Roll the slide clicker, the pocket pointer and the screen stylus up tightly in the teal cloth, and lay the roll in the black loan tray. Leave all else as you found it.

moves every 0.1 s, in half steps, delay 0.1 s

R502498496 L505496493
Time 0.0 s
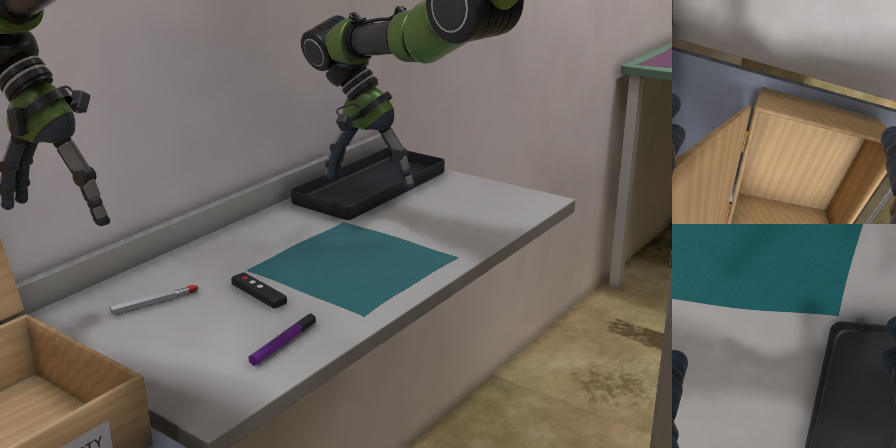C523 R510631613500600500413500549126t500425646i512574647m488574647e546549556 L409598507500600500587500451126t500575645i512426647m488426647e455501470

L506498495
L506504498501500502500
L505514503503498503500
L506524508505498506500
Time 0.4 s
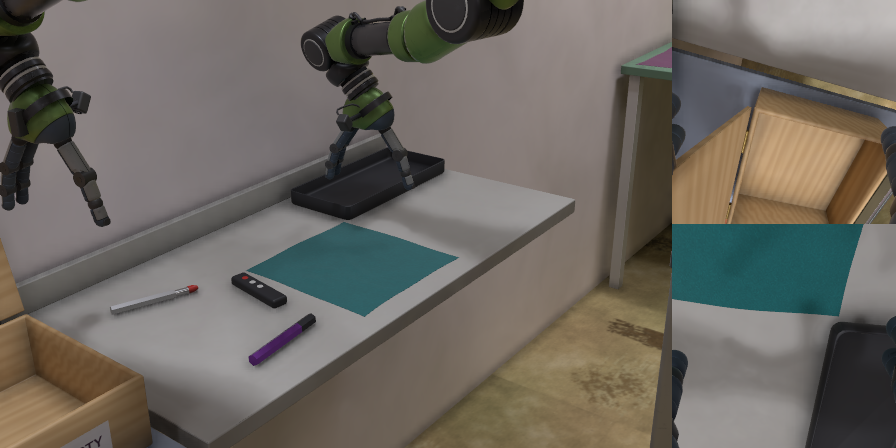C523 R511631612500600500413500549126t500425646i512574647m488574647e546549556 L409599508500600500587500451126t500575645i512426647m488426647e455502470

L509534511506496508500e527564488
L511542514509496511500e531574487
L517548514510494512500e542590481
L524550514511494514500
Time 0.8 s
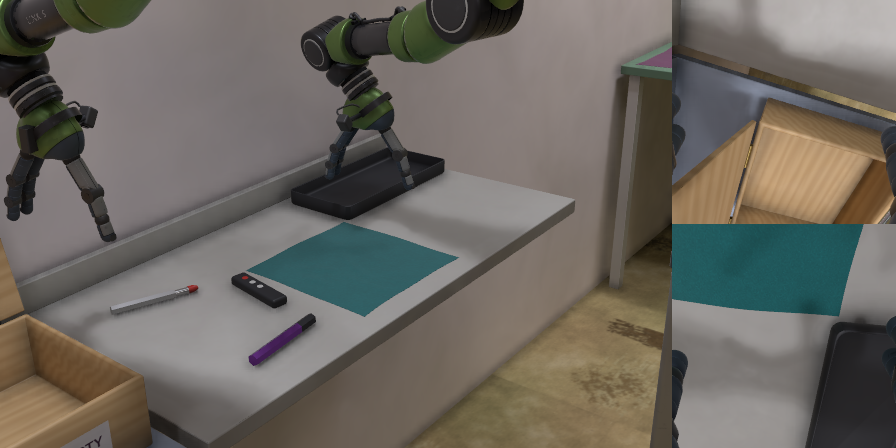C523 R511631612500600500413500549126t500425646i512574647m488574647e546549556 L409606511495600503588506453126t500575645i512426647m488426647e459512468

L532550510511494514500
L535544508514494514500
L538538502514494514500
L540530498513496513500
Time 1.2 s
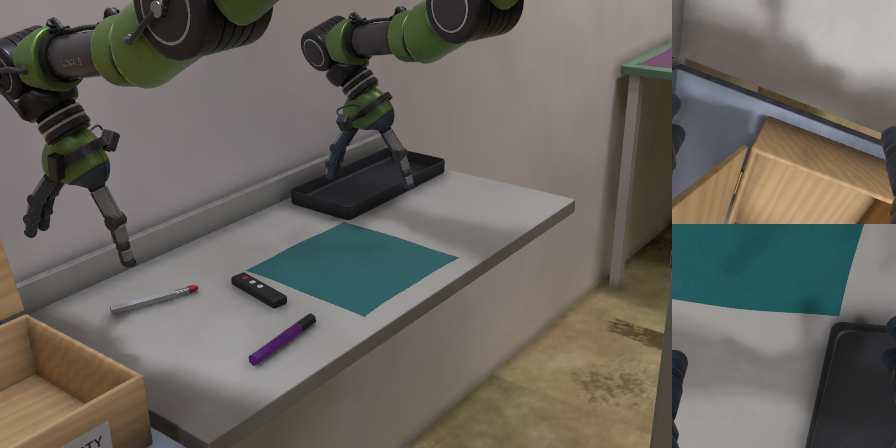C523 R511631612500600500413500549126t500425646i512574647m488574647e546549556 L414614513487599510589516457126t500575645i512426647m488426647e469530463

L540524495512496511500
L537518495509496508500
L531512493508496506500
L521506493
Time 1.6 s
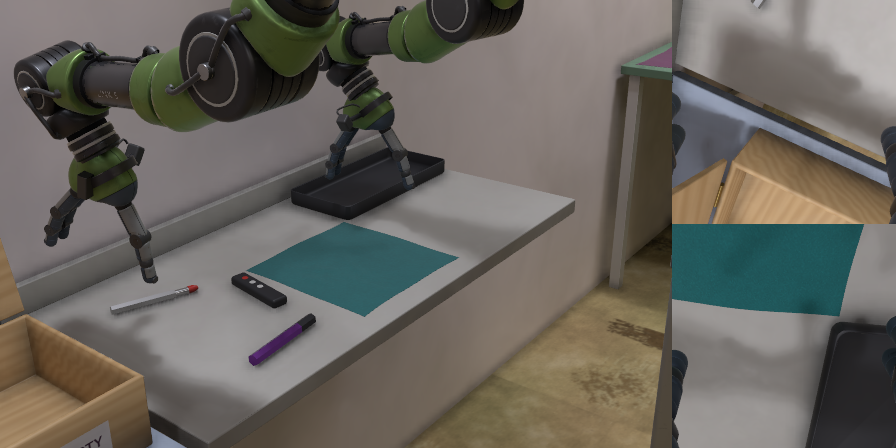C523 R511631612500600500413500549126t500425646i512574647m488574647e546549556 L420618513481597515589523460126t500575645i512426647m488426647e479543456

L512502495
L505500496501500502500
hold
hold
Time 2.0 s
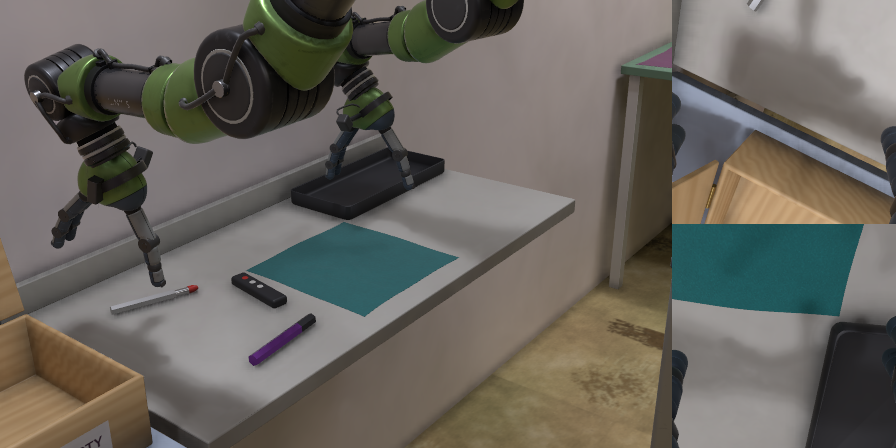C523 R511631612500600500413500549126t500425646i512574647m488574647e546549556 L422619513480596517589525461126t500575645i512426647m488426647e482547454

hold
L503498497
Rt500501500i500499500m500499500 Lt500498500i500502500m500502500
R496508483512510511500t500510500i500490500m500490500 L526506478502490496500t500490500i500510500m500510500
R487522462528522528500t500512500i500488500m500488500 L557518450501476492500t500488500i500512500m500512500
R495522424538536536500t500511499i500489499m500489499 L587528426503466487500t500489500i500511500m500511500
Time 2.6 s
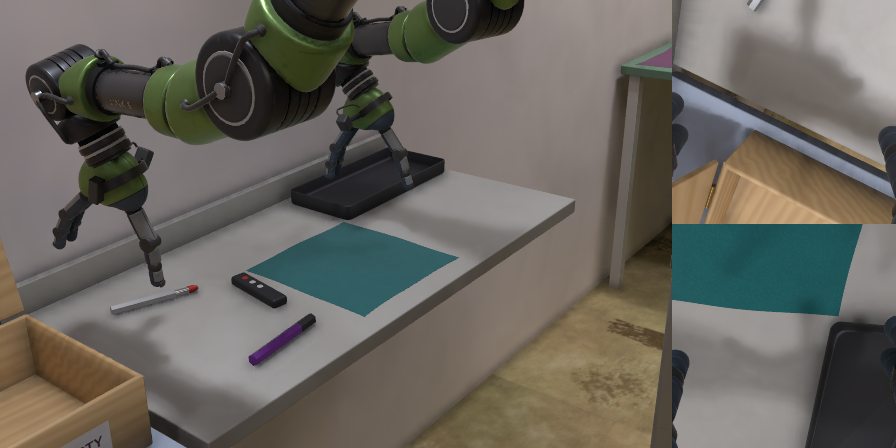C523 R510631612499600501414498550125t500428646i512570647m488570647e547550555 L423619512480596517589525462124t500571646i512430647m488430647e483548453

R517502382532546536500t500510499i500490499m500490499 L604532412505458488500t500489500i500511500m500511500
R536488349517552530500t500511500i500489500m500489500 L613534405505456488500t500489500i500511500m500511500
R536490333499558527500t500512500i500488500m500488500 L615536403503452485500t500489500i500511500m500511500
R531500330485564523500t500512500i500488500m500488500 L613538405498450481500t500489500i500511500m500511500
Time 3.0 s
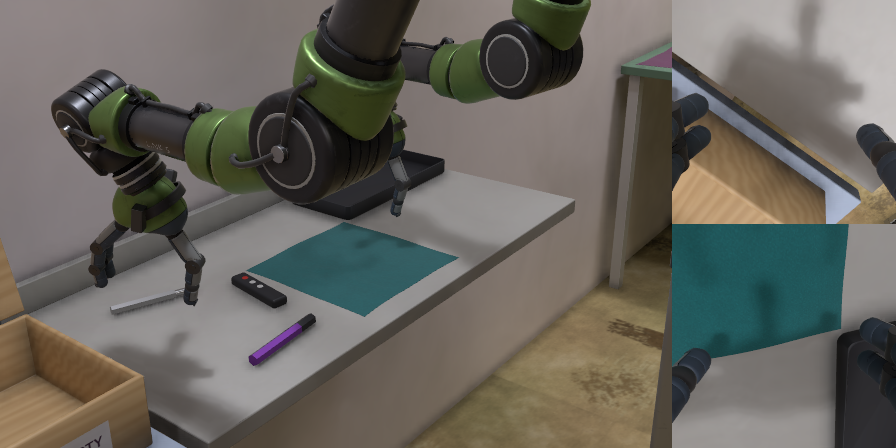C523 R511633596483596522431472567095t500443645i512555646m488555646e565564531 L438625499483597514597520483094t500556646i512445647m488445647e498560439

R531510332475568513500t500512500i500488500m500488500 L610542404495444478500t500489500i500511500m500511500
R538514335466570502500t500512500i500488500m500488500 L603544405494436477500t500489500i500511500m500511500
R549514336460572489500t500512500i500488500m500488500 L589546406493426479500t500489500i500512500m500512500
R561512338461572481500t500503500i500498500m500498500 L571544413493416479500t500489500i500512500m500512500
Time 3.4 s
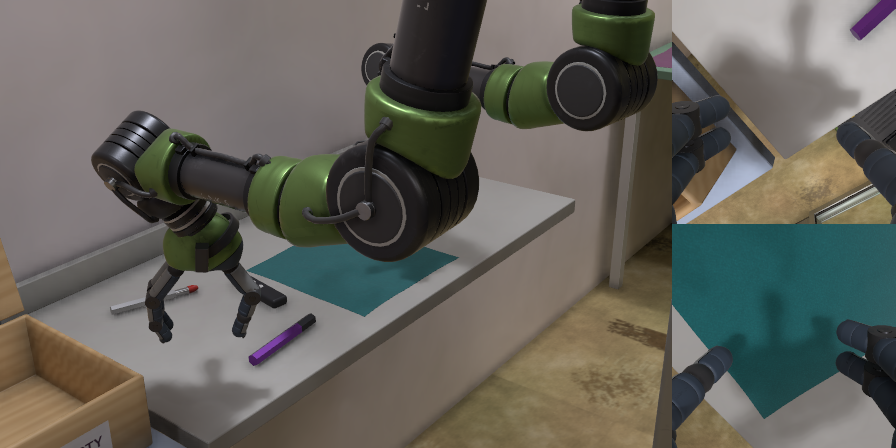C523 R517634568482597519464476590065t500458646i512540647m488540647e580567512 L457632483490599508599508515067t500543646i512458647m488458647e514566424

R572512342465572477500t500513498i500490499m500490499 L553542420492412484500t500493499i500505499m500505499
R585512348474570480500t500504500i500496500m500496500 L538536433493422485500t500498500i500502500m500502500
R594514353483568488500t500512498i500490499m500490499 L523524458495448491500t500494498i500505499m500505499
R603514358491568495500t500498501i500500501m500500501 Lt500483495i500513497m500513497
